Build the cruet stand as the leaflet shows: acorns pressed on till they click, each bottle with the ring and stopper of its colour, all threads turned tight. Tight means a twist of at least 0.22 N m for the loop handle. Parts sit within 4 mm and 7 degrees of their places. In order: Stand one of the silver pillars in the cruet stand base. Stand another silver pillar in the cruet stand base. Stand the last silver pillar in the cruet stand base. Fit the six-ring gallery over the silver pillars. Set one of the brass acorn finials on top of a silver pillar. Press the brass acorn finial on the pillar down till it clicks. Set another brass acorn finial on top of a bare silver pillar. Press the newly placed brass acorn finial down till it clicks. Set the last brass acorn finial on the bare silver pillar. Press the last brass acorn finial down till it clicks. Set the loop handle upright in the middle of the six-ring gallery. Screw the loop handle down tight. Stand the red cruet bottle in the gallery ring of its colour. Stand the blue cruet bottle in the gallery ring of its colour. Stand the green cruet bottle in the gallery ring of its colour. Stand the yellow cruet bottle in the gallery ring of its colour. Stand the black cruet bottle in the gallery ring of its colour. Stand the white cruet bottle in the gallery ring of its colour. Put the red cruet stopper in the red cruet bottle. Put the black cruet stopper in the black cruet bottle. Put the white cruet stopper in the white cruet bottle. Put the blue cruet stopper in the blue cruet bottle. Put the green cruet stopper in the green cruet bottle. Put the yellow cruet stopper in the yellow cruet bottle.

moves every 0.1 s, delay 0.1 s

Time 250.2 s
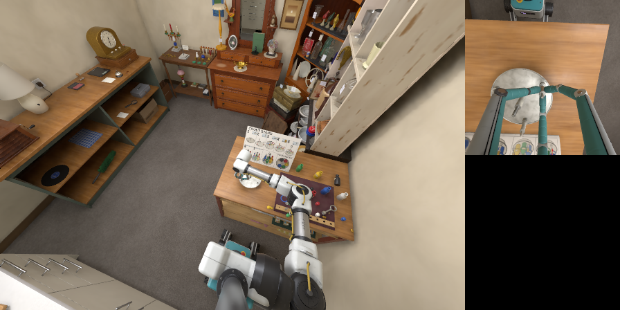C557 R517775382500600500431500573007t500489698i509505698m492505698e580688316

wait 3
R499500500
R499502500500500499500
R498505500
R498507499
R498506499
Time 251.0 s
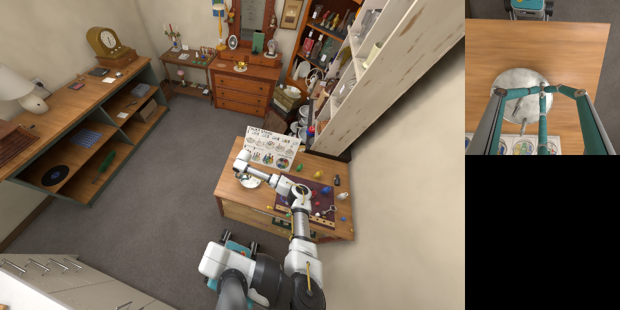C557 R517776382501600500431500573007t500489698i509505698m492505698e579688316

hold
hold
hold
hold
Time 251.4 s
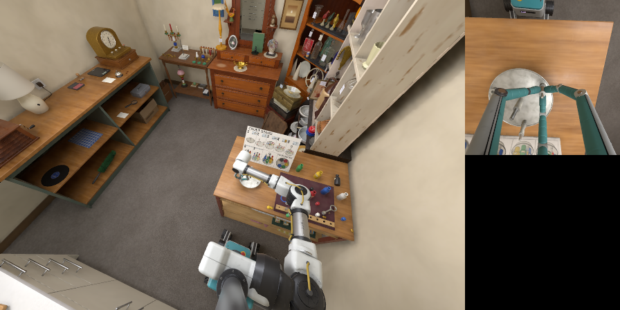C557 R517777382501600500431500573007t500489698i509505698m492505698e579689316

hold
R499502499
R499505499i479485489m520487490
R499506499
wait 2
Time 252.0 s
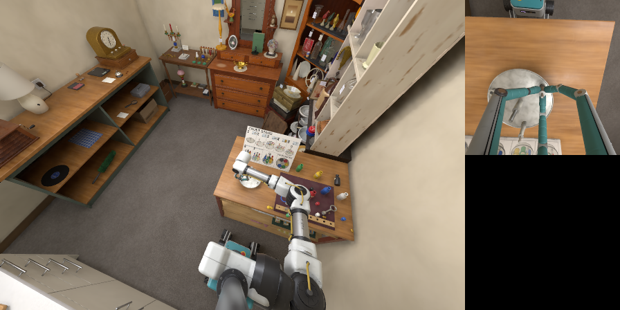C557 R517779382501600500431500573007t500489698i509505698m492505698e578690315

hold
Rt500512495i484489492m515490493
Rt500504499i494496498m505497498
Rt500499500i501500500m499500500
Rt500499500i501501500m499501500
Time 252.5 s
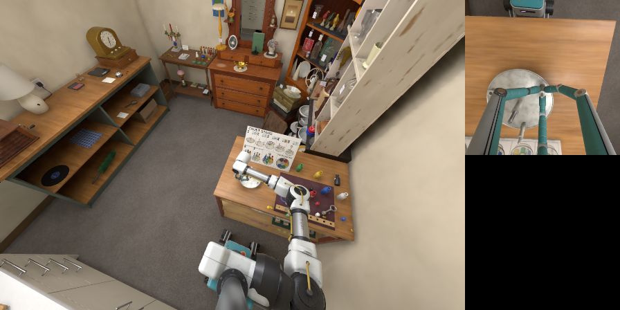C557 R517779382501600500431500573009t500488698i509505699m491505698e578690315

Rt500499500i502501500m499501500
Rt500498500i502501500m499501500
Rt500494500i505503500m495503500
Ri505503500m494503500
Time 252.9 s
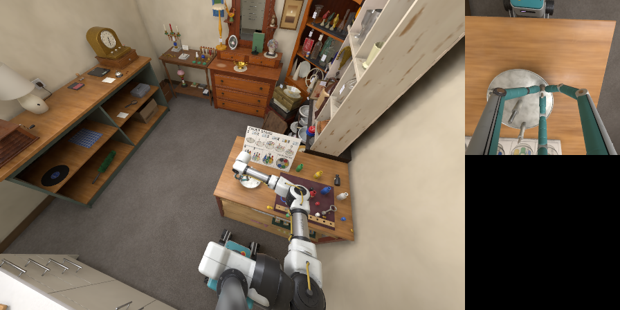C557 R517779382501600500431500573016t500484698i513507699m488507698e579690315

Rt500496501i505503501m495503501
Rm497501501
R499497500t500499501m498501501
R499486500
